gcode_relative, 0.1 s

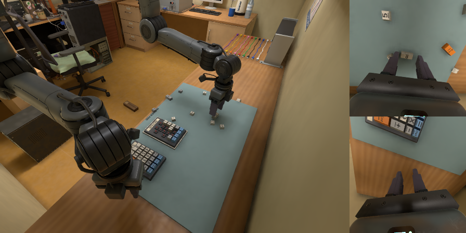R 348 -270 100, 0 0 -100, 87 49 0, 28. L 416 207 49, -1 1 -100, 18 98 0, 47. Base. Camera 526 -348 537, -35 61 -71, 85 52 2

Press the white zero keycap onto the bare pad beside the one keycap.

G4 P0
